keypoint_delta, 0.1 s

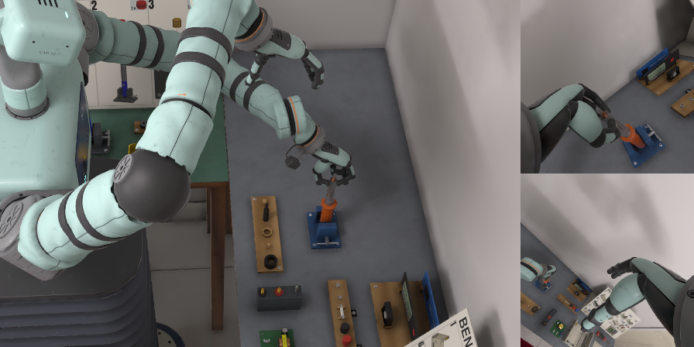R 76 922 880, 0 100 0, 100 0 8, 81, tips 13 -10 103, 18 89 104, 3 90 105. L 217 1382 1021, 5 98 -19, -100 4 -7, 5, tips 15 -25 91, 15 -49 92, 6 -37 55. Base. Camera 1561, 4 80 60, 100 -4 0

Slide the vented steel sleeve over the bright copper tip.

R500500500 L500501500506500501495500500t500498499i500504499m500500500 B500500500
